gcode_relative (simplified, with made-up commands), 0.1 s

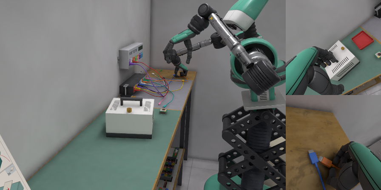R 486 -604 -5, 12 -11 -99, -71 -71 -1, 4, tips 17 33 106, 18 61 107, 6 43 74, -10 40 66, -21 39 60. L 372 332 307, 0 0 -100, -100 0 0, 61, tips 15 -9 125, 21 -85 126, 4 -85 125, -12 -86 122, -27 -87 110. Base. Camera 210 1541 538, 24 -92 -30, -97 -26 1

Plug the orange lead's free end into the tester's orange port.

T1 G91 G1 X0.6 Y-0.3 Z1.0 A0.0 B0.0 C0.0 S0.0
T1 M100 (thumb) 0.0 1.5 0.0
T1 M100 (index) 0.0 -1.0 0.0
T2 G91 G1 X0.0 Y0.0 Z0.0 A0.0 B0.0 C0.0 S60.7
